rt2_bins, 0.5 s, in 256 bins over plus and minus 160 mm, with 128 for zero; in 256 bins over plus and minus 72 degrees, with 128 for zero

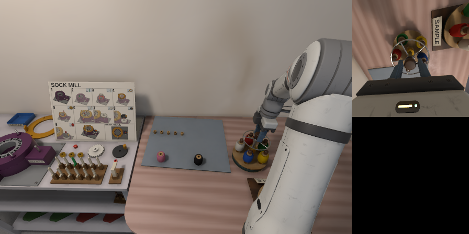R 534 -194 169, 0 0 -100, -99 10 0, 39. Base. Camera 8 152 721, 76 2 -65, 3 -100 0

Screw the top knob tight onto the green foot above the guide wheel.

0 128 128 127 128 128 230 164 128 128 128
